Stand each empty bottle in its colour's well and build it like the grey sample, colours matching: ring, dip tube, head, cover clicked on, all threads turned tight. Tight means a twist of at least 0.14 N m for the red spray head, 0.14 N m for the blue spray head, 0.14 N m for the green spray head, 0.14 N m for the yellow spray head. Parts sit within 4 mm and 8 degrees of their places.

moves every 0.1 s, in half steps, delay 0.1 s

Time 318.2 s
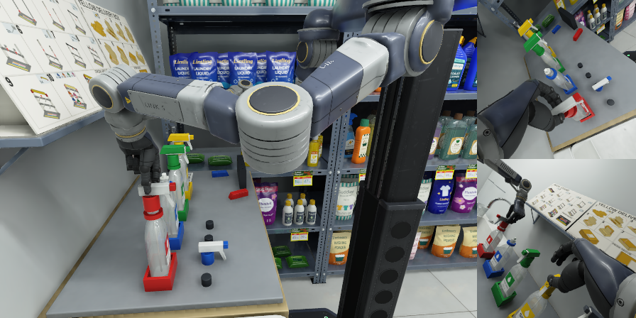C521 R468553496454577455445436447027t515526625i524567626m507568625r490540566l479539559e558567496 L446569382500597478509478403015t515468624i523438625m507439625r490457556l478459551e510521329

L503500499500504500500t500487496i500505499m499509496
L503500499500520500500t501478492i499509497m499512494r500500501l500500501
L504500500500540500500t502474490i498512496m499514493
L504502500500560500500t502474490
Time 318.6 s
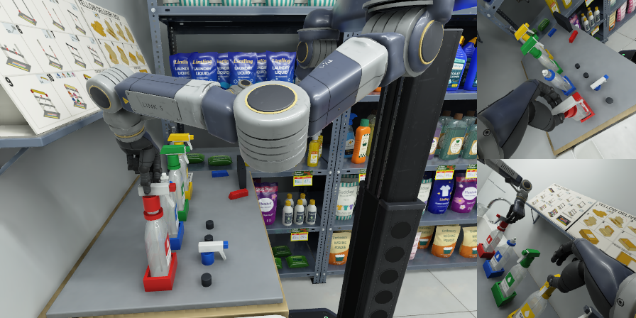C521 R468553496454577455445436447027t515526625i524567626m507568625r490540566l479539559e558567496 L446569382498597478498478403014t515468624i524439625m506439624r490458556l478459551e509521330

L504500500500574500500m499514493r500499499e470476535
L503500497500574500500l500500499
L503500497499564502500
L504500500499538502500
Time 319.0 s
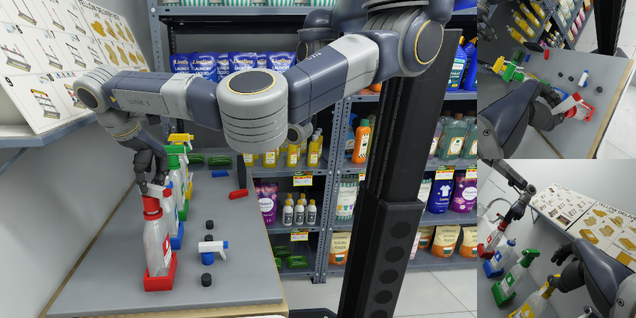C521 R467553496454577455445436447027t515526625i524567626m507568625r490540566l479539559e558567496 L446569382487598482450478416014t515468624i523439625m506440624r490457556l478458551e504517336

hold
L503500497
L502500496500500500500
hold
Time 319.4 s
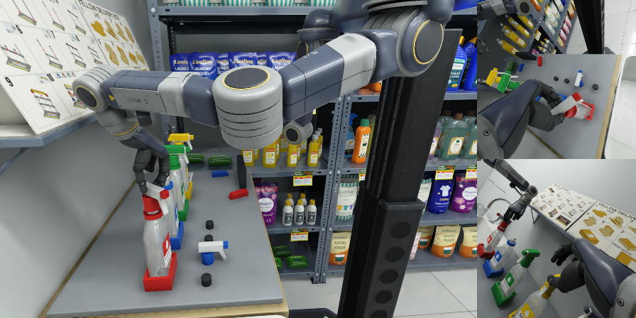C521 R468553496454577455445436447027t515526625i524567626m507568625r490540566l479539559e558567496 L446569382485597483441477422014t515468624i523439625m506440624r490457556l478459551e503516338

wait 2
L503498499t501486496i499506498m500507497
Lt499500500i500501500m500501500
L503496499t500501500i500498500m500499500
L503492499t500502500i500497500m500497500
L503480499t500503500i500496500m500496500
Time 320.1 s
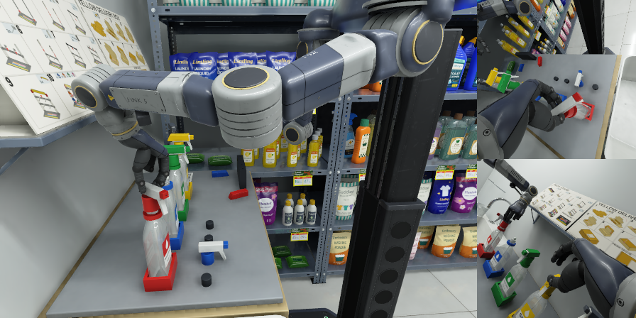C521 R468553496454577455445436447027t515526625i524567626m507568625r490540566l479539559e558567496 L446569382485597483441478422017t515470624i524438625m506439625r490457556l478459551e502516339

L504468500500496500500t500508500i500492500m500492500r500501502l500500501
L504466500500476500500t500509500i500492500m500491500r500504504l501503503
L502470501500452500500t500506500r500501505l501502505e510494476
L500482500500426500500r500501503l501501503e519504467
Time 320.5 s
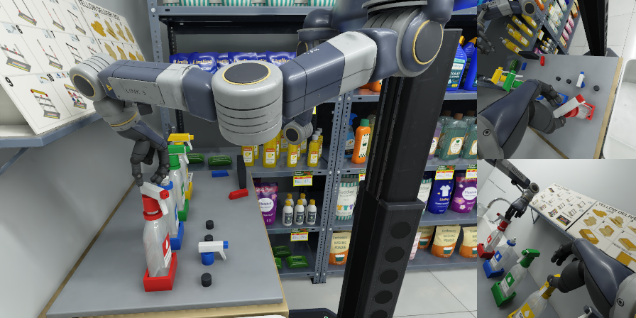C521 R467553496454577455445436447027t515526625i524567626m507568625r490540566l479539559e558567496 L446563382486597482447477418032t515477624i524430625m506431625r490458558l478459552e503515337

L501494498500408500500r500499505l501500502e531516459
L501500498500398500500l500499503
L500500500502396501500
L500498500502396501500r500500502l500500503e529514469
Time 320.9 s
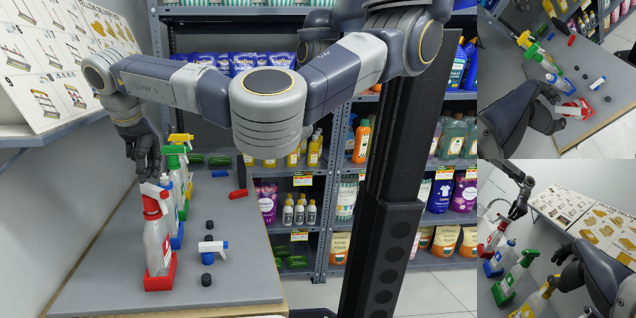C521 R468553496454577455445436447027t515526625i524567626m507568625r490540566l479539559e558567496 L446561382500597477508477403037t515479624i524428625m506428625r490459563l478461556e509517328

L500498500500398500500
L499498497500398500500r500501501
L501500498502396501500r500501501e505498493
L501500498502396501500
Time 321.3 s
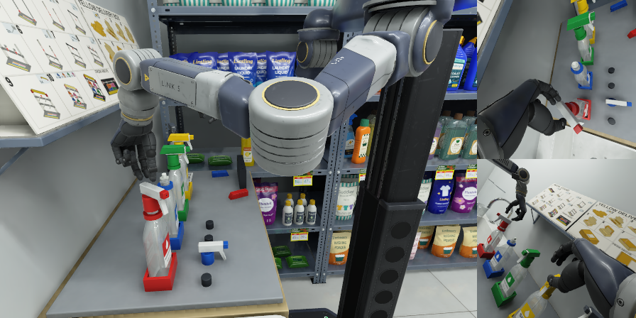C521 R468553496454577455445436447027t515526625i524567626m507568625r490540566l479539559e558567496 L446561382515597483573477436037t515479624i524428625m506427625r490459565l478461559e514520323

L501498498500396500500
L501500498501396498500e478498525
L502500496500396500500
L502498496500398500500
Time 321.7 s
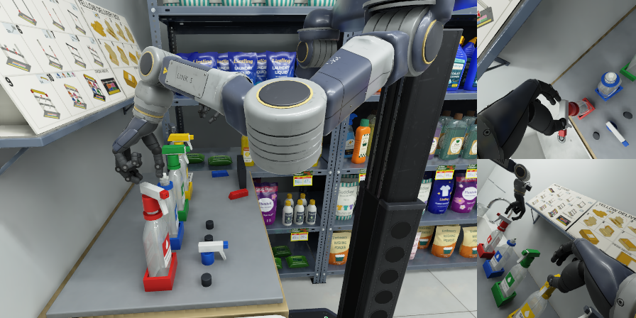C521 R468553496454577455445436447027t515526625i524567626m507568625r490540566l479539559e558567496 L446561382523597500597477506037t515479624i524428625m506427625r490460566l478461559e512519325

L503498497500400500500e469502546
L505500498500408500500
L505498498500422500500
L505500498500454500500
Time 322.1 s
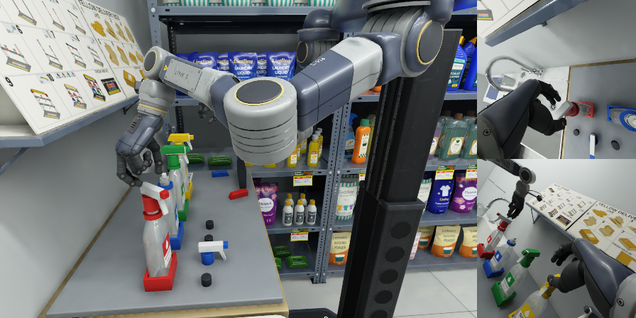C521 R467553496454577455445436447027t515526625i524567626m507568625r490540566l479539559e557567496 L446561382516597515568478570037t515479624i524428625m506427625r490460566l478461559e506520334

L503500499500484500500
hold
hold
hold
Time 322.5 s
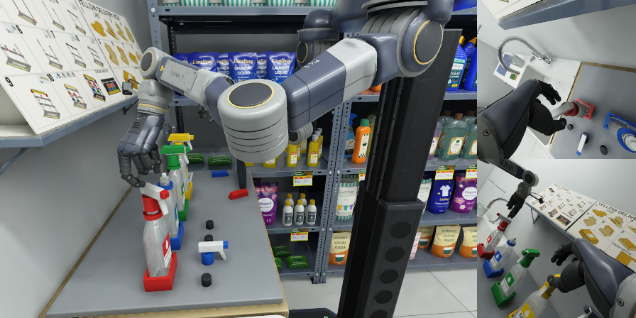C521 R468553496454577455445436447027t515526625i524567626m507568625r490540566l479539559e557567496 L446561382513597518551478583037t515479624i524428625m506427625r490460566l478461559e504521338

L503498499
hold
L503496499
hold
hold
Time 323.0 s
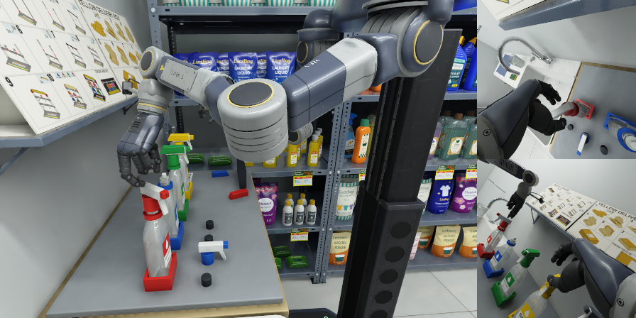C521 R467553496454577455445436447027t515526625i524567626m507568625r490540566l479539559e557567496 L446561382513597518552478583037t515479624i524428625m506427625r490460566l478461559e504521338

hold
L502516496507504499500t500495500i500504501m500504501e506504492
L501534494510508498500e513512486
L501536494507506499500t500495500i500505500m500504500
L502528496t500495500i500507500m500506500
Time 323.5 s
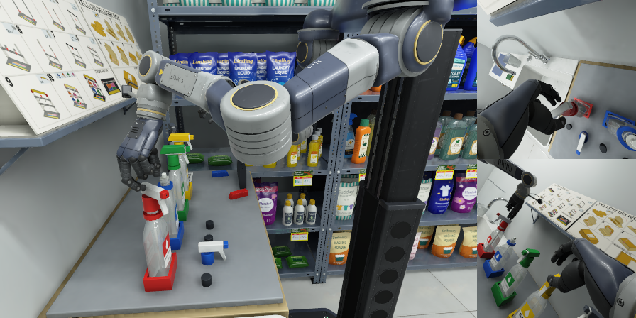C521 R468553496454577455445436447027t515526625i524567626m507568625r490540566l479539559e557567496 L445565382515597521554474580031t515476624i524430626m506430626r490460566l478461559e506522336

L503516499t500496500i500506500m500506500
L504506502500504500500t500496500i500506500m500505500
L502502501500524500500t500496500i500507500m500506500
L502500501500550500500t500496500i500502500m500506500
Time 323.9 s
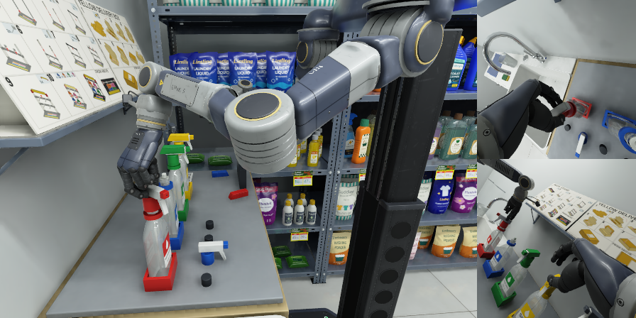C521 R467553496454577455445436447027t515526625i524567626m507568625r490540566l479539559e557567496 L445569382515596522555473579019t515471624i524437626m506437626r490460566l478461559e507524336

L502500501501578498500t500500499m500506500e516492468
L501502503501598498500t500493498i499506498m500502498l501500500
L501502503500604500500t501481494i499512496m499506496r500500498l501500498e521492466
L502500505502606501500t501471490i498515495m499509495r500500497
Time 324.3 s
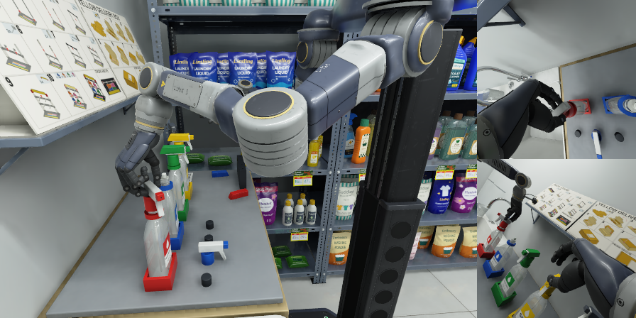C521 R468553496454577455445436447027t515526625i524567626m507568625r490540566l479539559e557567496 L445569382526596511588472539017t516472625i524439626m506442626r490460566l478461559e510523330

L503498503502608501500t502469488i497516494m499511495l501500497
L503498503500608500500r500500497e505492489
L506500502499606502500m500512494r500500497l501500498
L506500501500606500500r500500497l500500498
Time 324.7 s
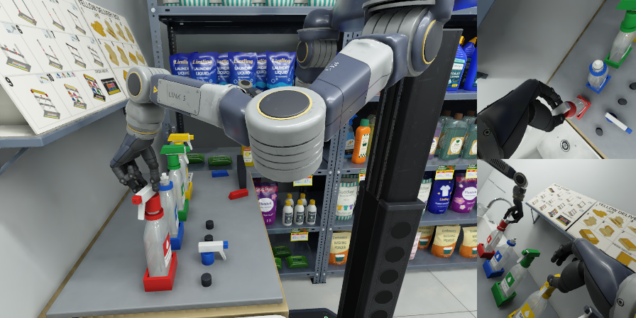C521 R467553496454577455445436447027t515526625i524567626m507568625r490540566l479539559e558567496 L445569382526596490589472463014t515469624i524440626m506441625r490460563l479461556e513522325

L508500501500608500500r500500497l500500498
L508500501500608500500e474486524
L506500501500608500500r500499497l500499498e469480530
L505500498498608499500
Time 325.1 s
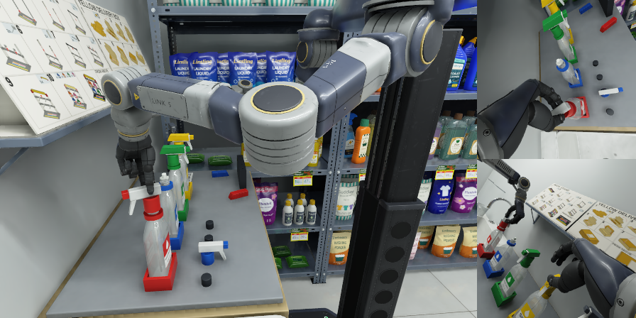C521 R468553496454577455445436447027t515526625i524567626m507568625r490540566l479539559e558567496 L446569382510596475535473411014t515469624i524440626m507441625r490460559l479460554e510520328

L507500499498608499500
L508500497500606500500r500499499l500499499e468478545
L506500496500596500500
L504498495499580502500
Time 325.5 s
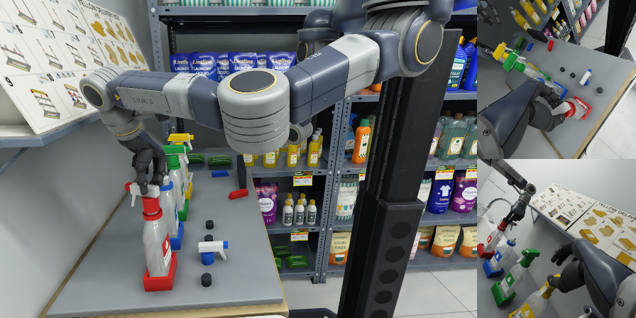C521 R467553496454577455445436447027t515526625i524567626m507568625r490540566l479539559e558567496 L446570382489596475460473412014t515469624i524440626m507441625r490459557l479459552e504516336

L503498497499548502500r499499499l500499499
hold
hold
hold
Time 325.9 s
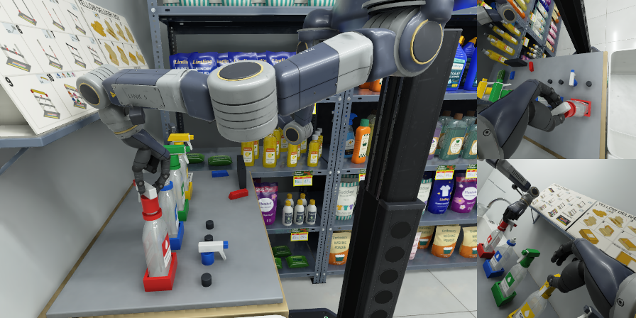C521 R467553496454577455445436447027t515526625i524567626m507568625r490540566l479539559e558567496 L446570382480596481430473434014t515469624i524440626m507441625r490458556l478458551e501514341

Lt502485495i499508497m499506497
L503496499t501500500i500501500m500501500
L503494499t500501500i500499500m500499500
L503492499t500502500i500497500m500497500
L503480499t500503500i500496500m500496500
